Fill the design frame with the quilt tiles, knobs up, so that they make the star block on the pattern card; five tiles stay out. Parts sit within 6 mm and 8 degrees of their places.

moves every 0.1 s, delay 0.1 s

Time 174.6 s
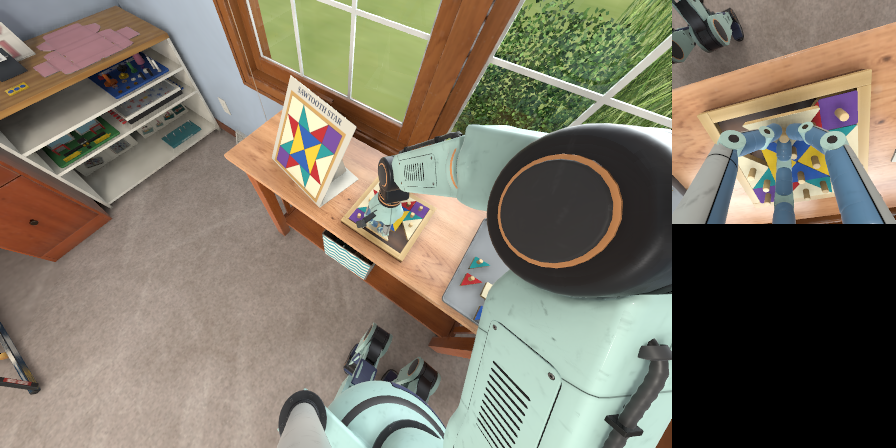C563 R534655328500600499486501599007t500489646i510506646m490506646e546530269

R500502500
hold
Rm508495496
hold
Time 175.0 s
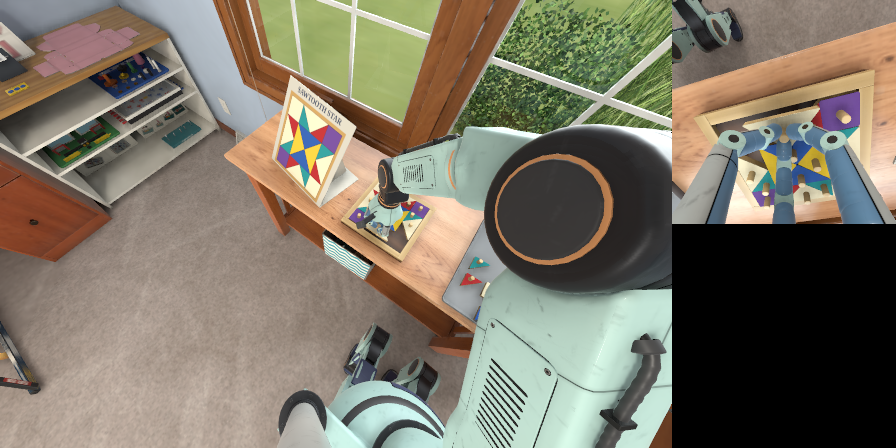C563 R534656328500600500486500599007t500489646i510506646m490506646e546530269

hold
hold
R500501499
R499503499500499500500
R499505500
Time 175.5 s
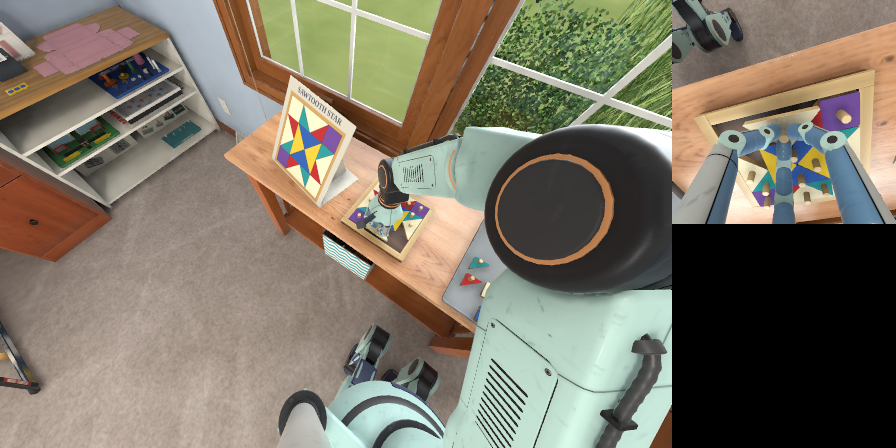C563 R534656327500600500486500599008t500489646i510506646m489506646e546531270

R499506500
R499505500
R499504500
R499503500
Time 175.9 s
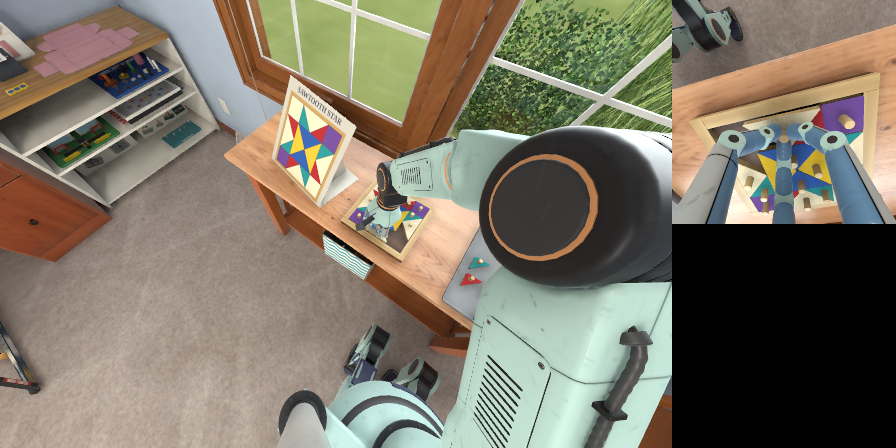C563 R534658327500600500485500599008t500489646i510506646m489506646e546532271

R499503500t500503499i496497498m504498498
R500502500t500499500i499500500m501500500
Rt500498500i502501500m498501500
Rt500496500i504502500m496502500
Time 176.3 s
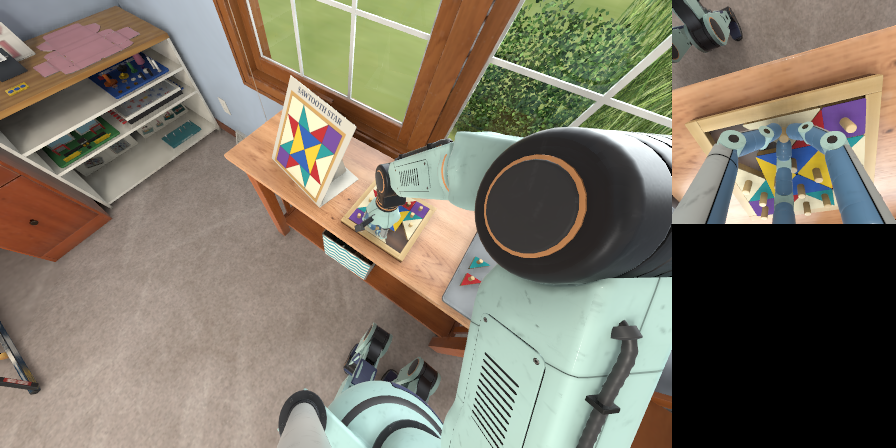C563 R534659327500600500485500599010t500487647i510506647m489506646e546532271

Rt500496500i504502500m496502500
hold
Rt500498500i502501500
Ri502501500
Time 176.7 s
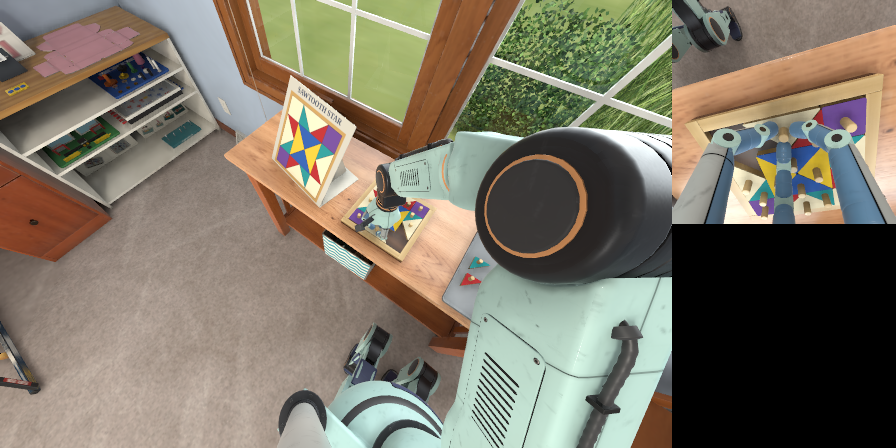C563 R534659327500600500485500599019t500483647i515509647m485509646e546532271

Rt500499500
Rt500499500
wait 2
R500493500
R500486500
R502482499500501500500
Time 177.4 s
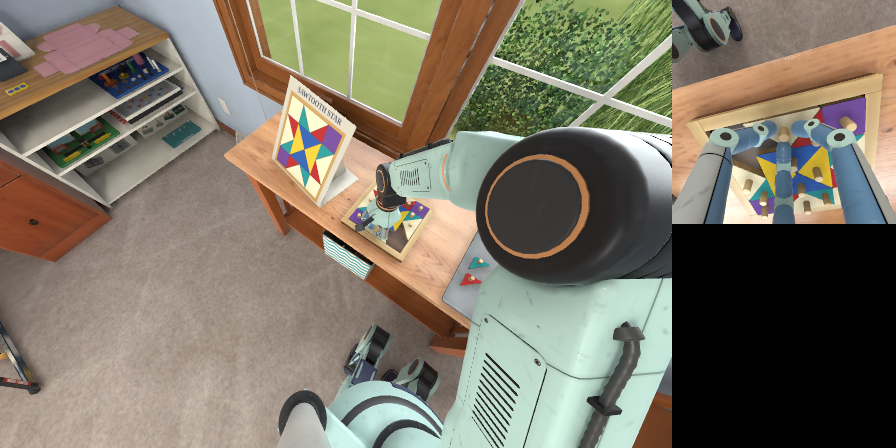C563 R534657327500600500485500599021t500482647i516509647m484509646e546531269

R507482496
R519485490500503500500
R531490482500505500500
R543495476500507500500
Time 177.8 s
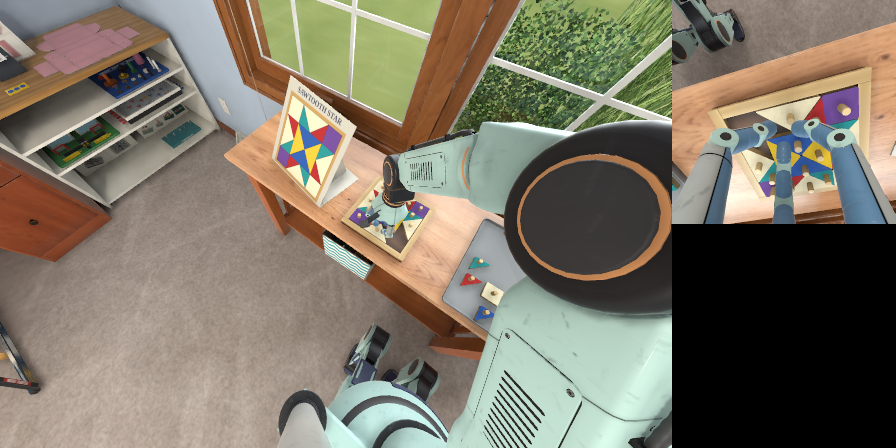C563 R540650324500600500489500599021t500482647i516509647m484509646e550525263

R550499471499509500500
R553500469499510500500
R554500468500510499500
R555500468500510499500
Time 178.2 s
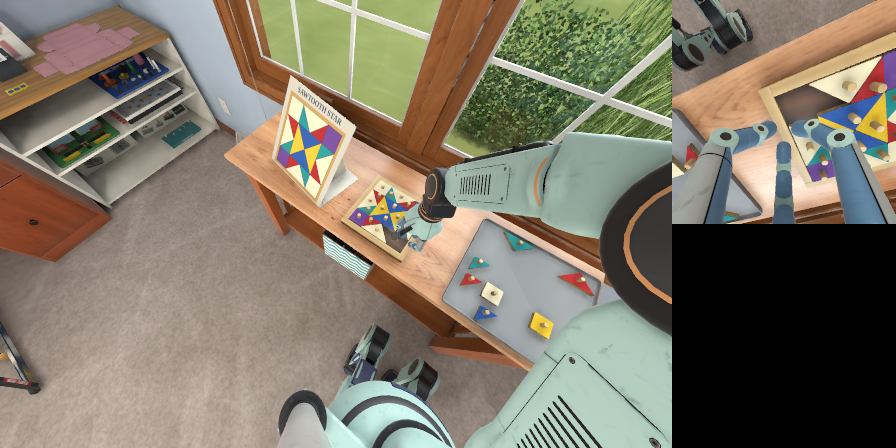C563 R562650312499600500502500600021t500482647i516509647m484509646e560520255

R554500469499509499500
R554500469499509499500
R552501470500509499500
R546504473500508499500
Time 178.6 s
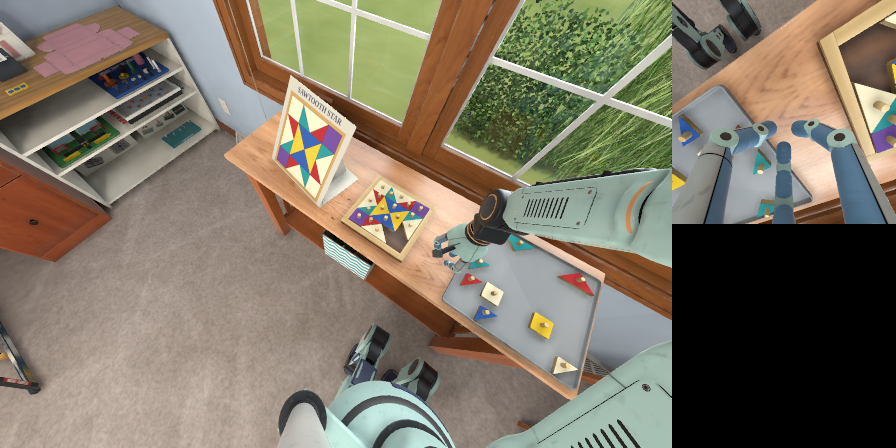C563 R586650298499600500517500599021t500482647i516509647m484509646e568518249

R538508478499507499500
R527512485499505500500
R515514492
R506512496500501499500
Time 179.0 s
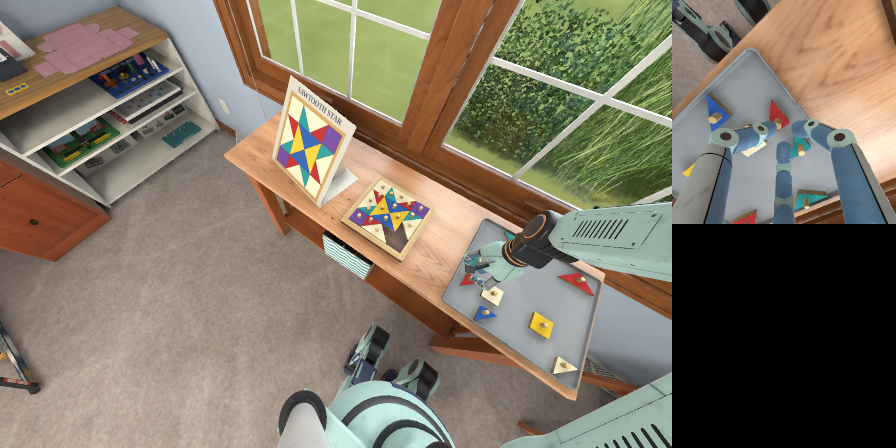C563 R600654290499600500525500597021t500482647i516509647m484509646e575521249

R502508499
R500504500
hold
hold
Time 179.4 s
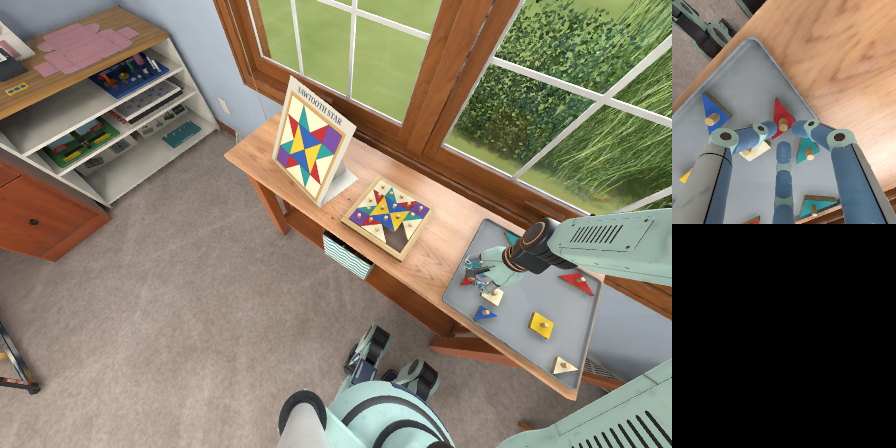C563 R601657290500600500526500597021t500482647i516509647m484509646e576522250

R500506499
R500511499t500501500i499499500m501500500
R500511499t500504499i495497498m505497498
R500509500t500505500i496498500m504498500
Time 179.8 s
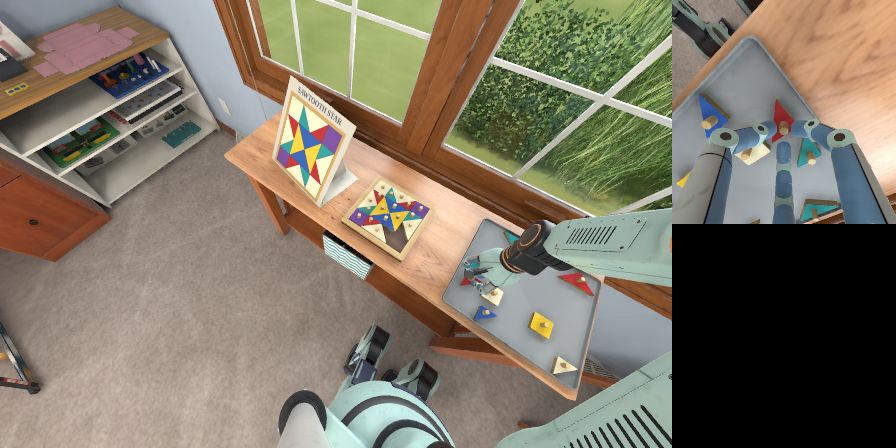C563 R601660289500600500526500597020t500482646i515509647m485509646e577524251

R500506500t500504500i496498500m503498500
R500503500t500504501i497498501m503499501
Rt500504500i496498500m504498500
Rt500501500i500499500m502499500
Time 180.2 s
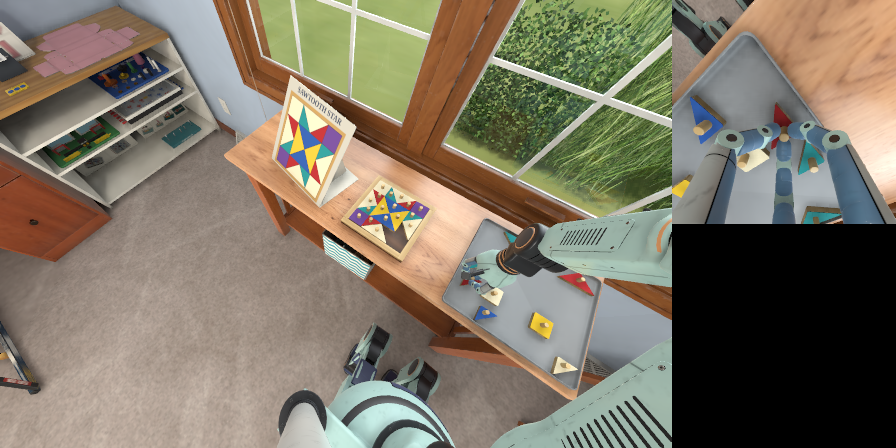C563 R601662289500600500526500597010t500487647i511507647m489507647e578525252

Rt500503498i496497497m504497497
Rt500506497i491495495m508495495
R500499500t500508496i490495494m509495494
R500490500
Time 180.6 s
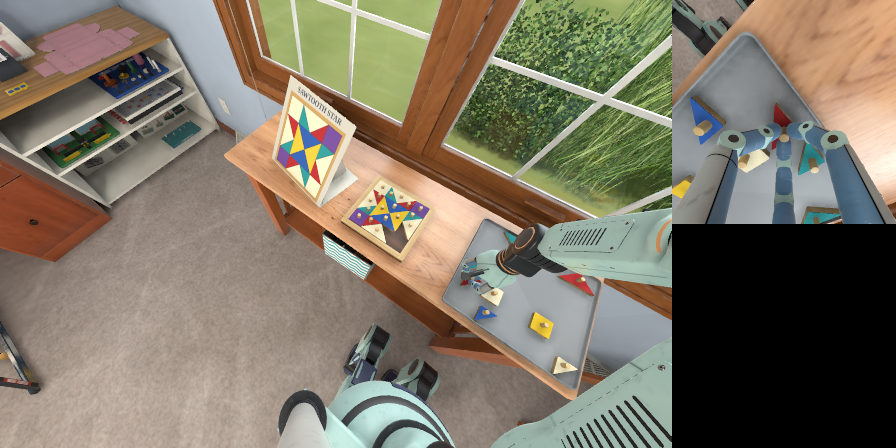C563 R601662289500600500526500597008t500488647i510506646m490506646e578525252

R500480500m508495495
R498474501500498500500
R496474504500495500500
R488479511500488500500
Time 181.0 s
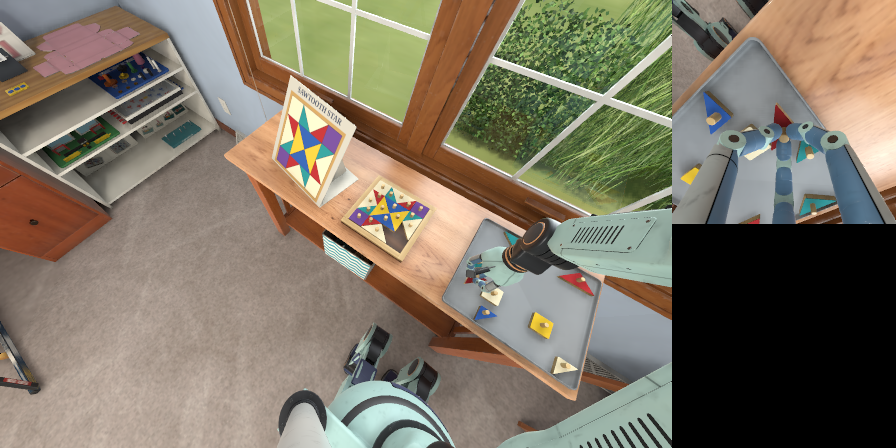C563 R601653290500600500524500597008t500489646i510506646m490506646e573519247

R478487518499480500500
R469494524499472500500
R464498529500466501500
R462500530500464501500
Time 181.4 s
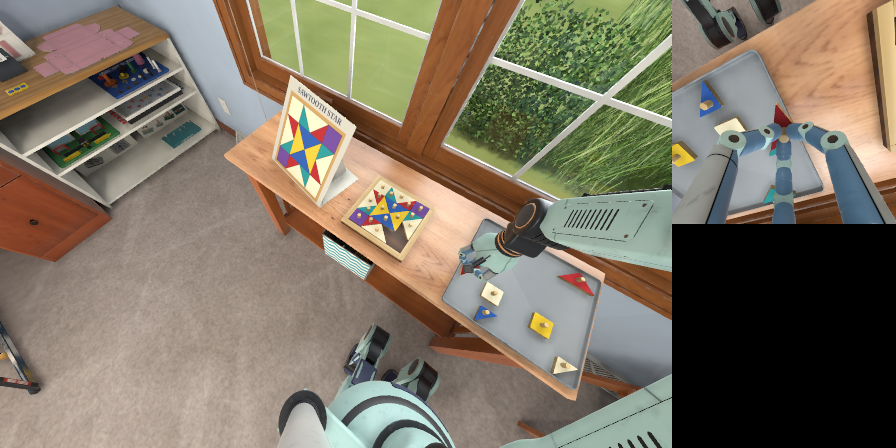C563 R590648298500600500489500599007t500489646i510506646m490506646e568518249

R461501531500463501500
R461501531500463501500
R462500530500464501500
R462500530501465500500
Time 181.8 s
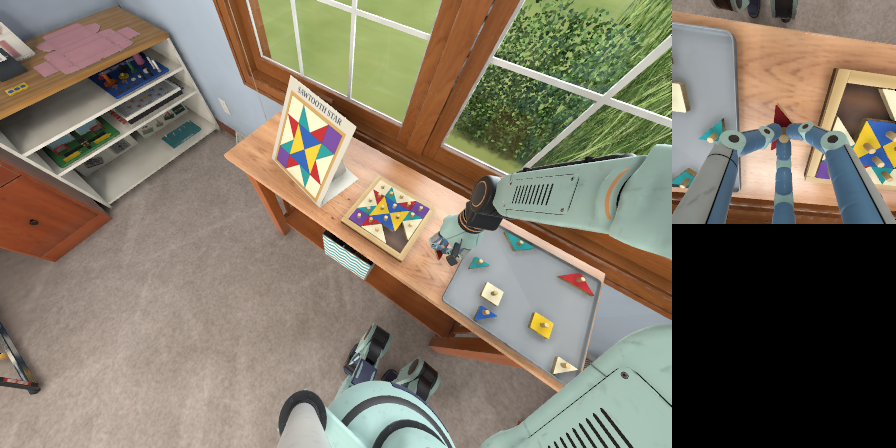C563 R573648311500600499438501578007t500489646i510506646m490506646e561521256

R463502529501465500500
R467505525500469501500
R473509521500475501500
R482513515501483501500
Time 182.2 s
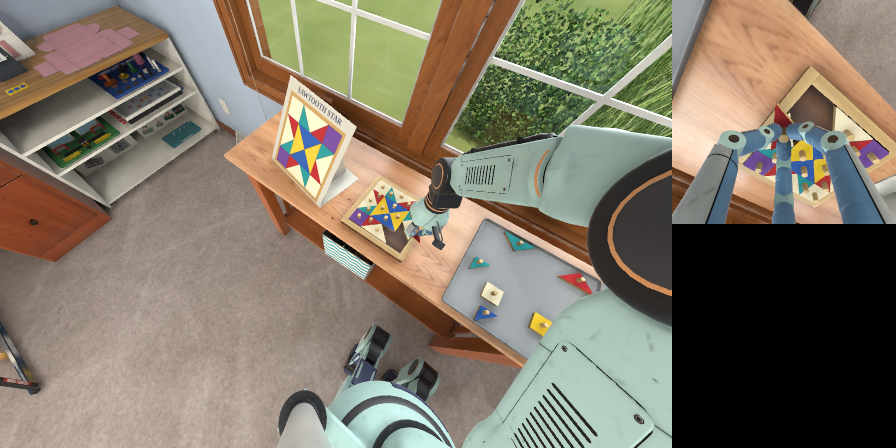C563 R557650323500600499408501539007t500489646i510506646m490506646e556526264

R489514508501490501500
R495511504500495500500
R499508501
R500504500
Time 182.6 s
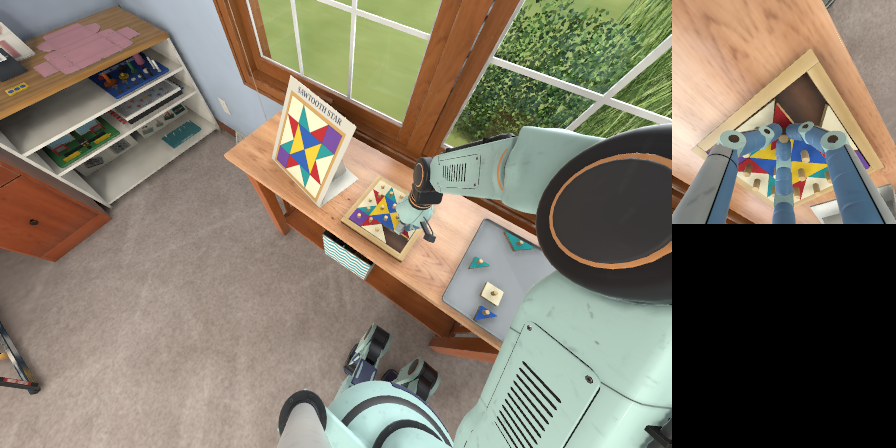C563 R553655326500600499403500526007t500489646i510506646m490506646e554530268

R501502499
hold
hold
hold
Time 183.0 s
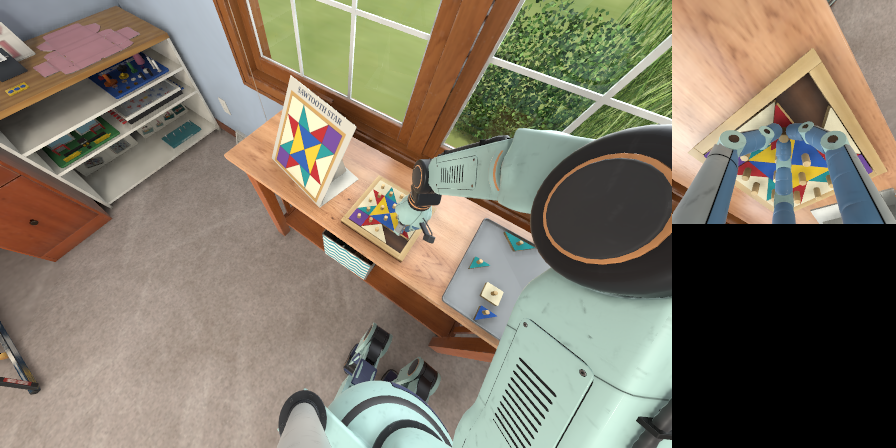C563 R553656326500600500403500526007t500489646i510506646m490506646e555530268

R500501499
R500503499500499500500
R500504499
R500505499500499500500
R500505500
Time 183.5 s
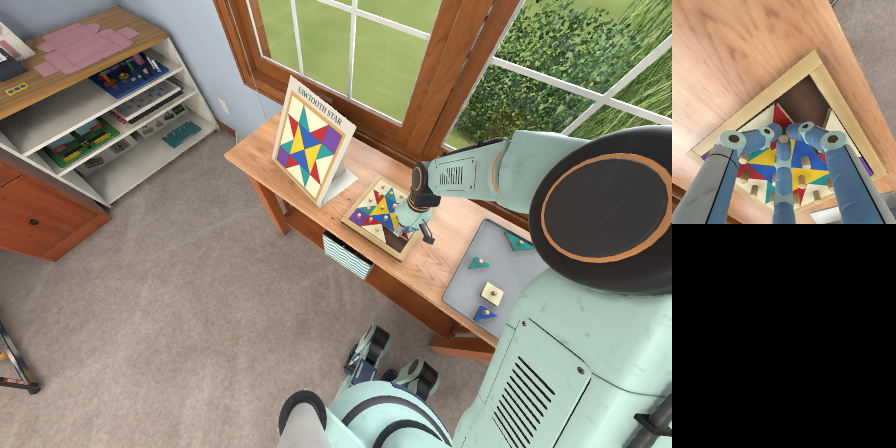C563 R553657326500600500403500525007t500489646i510506646m490506646e555530268

R500505502t500507496i492495496
R500504503
R501503502
R501502501t500504498i496498498m504498498
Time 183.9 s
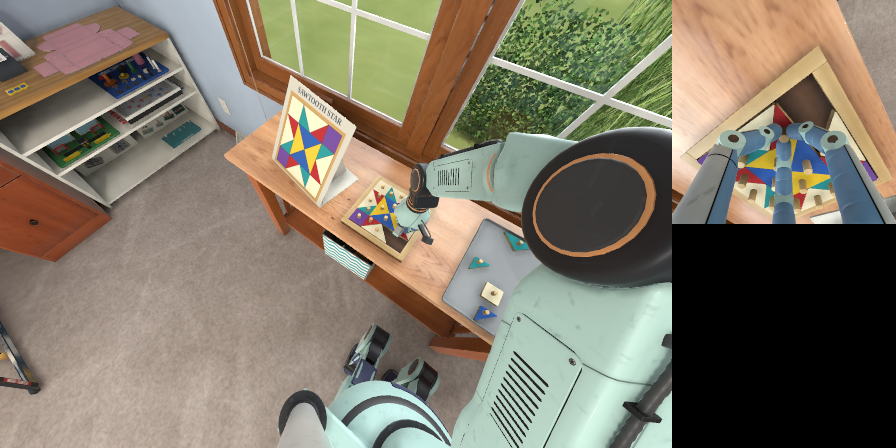C563 R553659327500600499403500525008t500489646i510506646m490506646e555532270

R500502500t500500501i499500500m500499500
Rt500498500i502501500m498501500
Rt500496500i504502500m497502500
Rt500496500m496502500
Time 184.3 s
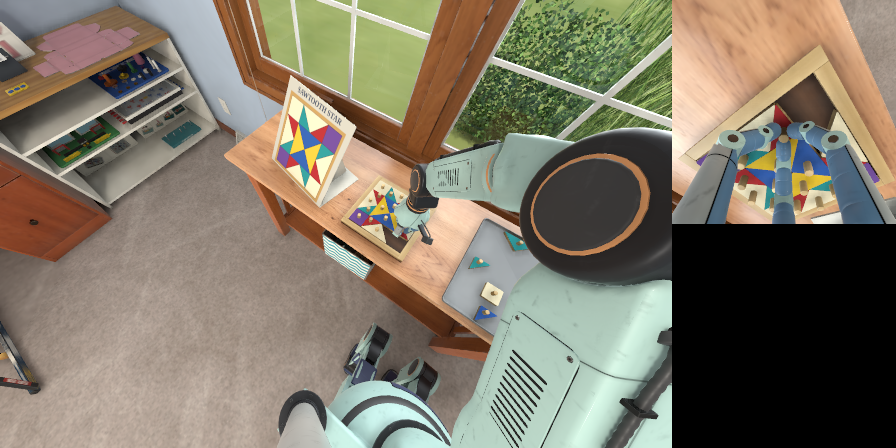C563 R553660327500600500403500525012t500486646i512507646m488507646e555532270

Rt500496500m497502500
Ri502501500
Ri502501500
Rt500499500
hold
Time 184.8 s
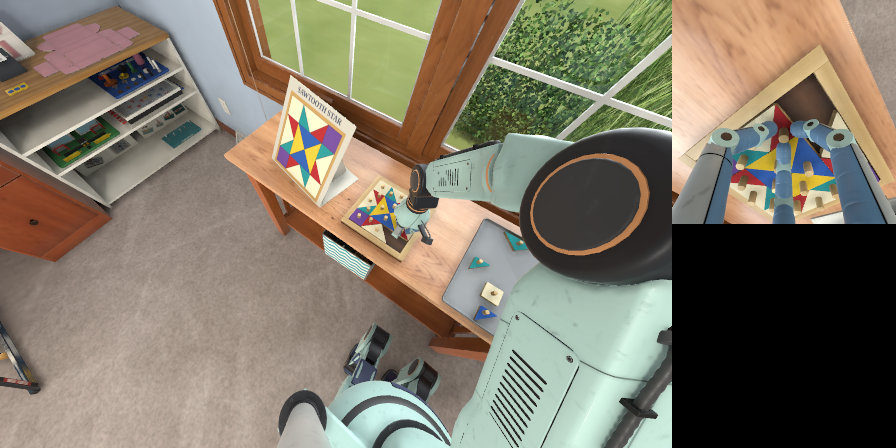C563 R553660327500600500403500525020t500482646i515509646m485509646e555532270

hold
R500493501
R500485500
R502481499
R507481497
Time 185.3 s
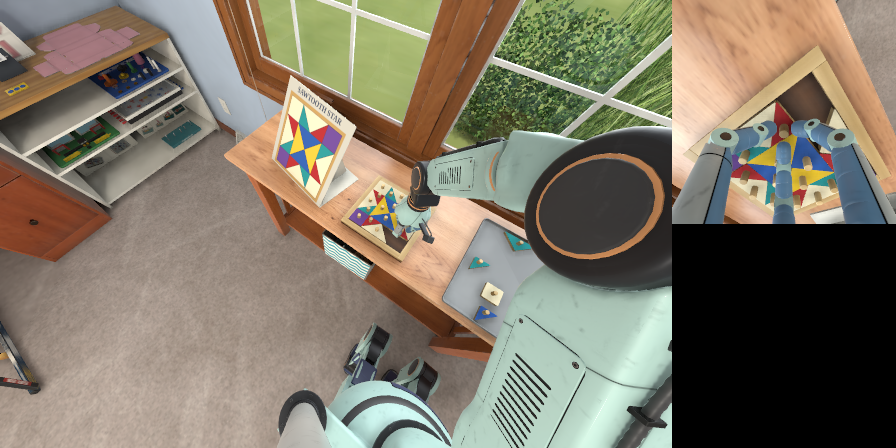C563 R553655327500600500403500525020t500482646i516509646m485509646e555529267

R519485492500502500500
R533490486
R545495481500503500500
R552499478500504500500
